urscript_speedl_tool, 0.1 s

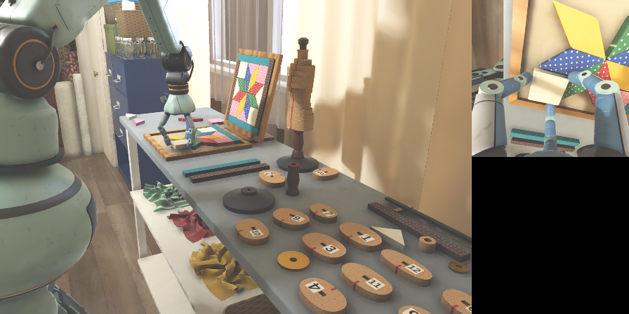R -173 359 1179, 0 100 0, 98 0 21, 66, tips 0 -41 147, 36 20 147, -35 20 146. Base. Camera 394, 0 33 94, 100 1 0

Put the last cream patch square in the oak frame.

speedl(in_tool([0.004, -0.003, 0.000, 0.00, 0.00, 0.00]), a=5)
rq_move(143)
set_thumb([0.000, 0.000, 0.000])
set_index([0.002, 0.011, 0.002])
set_middle([-0.012, 0.009, -0.002])
set_base([0.000, 0.000, 0.00])
